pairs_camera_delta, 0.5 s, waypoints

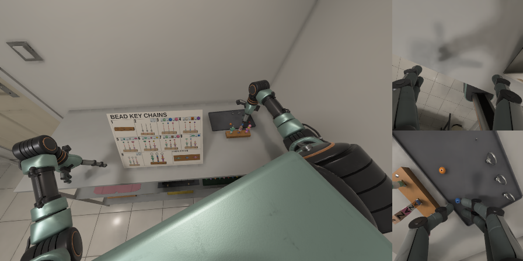R 302 -67 821, 0 59 81, 43 -73 53, 14, tips 0 -16 146, 12 15 147, -12 14 147. L -512 194 611, 0 58 81, 90 -36 26, 126, tips 0 75 145, 12 -74 147, -12 -74 147. Base. Camera 1486, 0 -58 -81

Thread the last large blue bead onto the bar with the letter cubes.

R: position x=+1 y=+10 z=+9 rotation rx=+0.2 ry=+11.8 rz=+16.4 grip=+1 thumb thumb_x=+0 thumb_y=+0 thumb_z=+0 index index_x=+0 index_y=+0 index_z=+0 middle middle_x=+0 middle_y=+0 middle_z=+0 | L: position x=+0 y=+0 z=+0 | base forward=+0 left=+0 turn_left=+0.0
